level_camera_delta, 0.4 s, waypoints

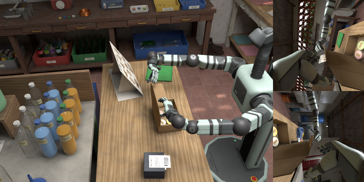R 46 1010 1251, -39 62 -68, 43 -53 -73, 75, tips 12 -5 105, 18 84 106, 3 83 106, -11 83 103. L 95 1008 1003, -51 70 51, -14 52 -84, 68, tips 12 1 104, 18 -80 106, 3 -79 105, -11 -80 103. Base. Camera 2069, -3 65 76, 100 5 0

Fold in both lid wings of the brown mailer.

R498501499499497502501t500500500i500500500m500500500r500500500 L480505515504508510508t500504500i500496500m500496500r500497500 B500500500
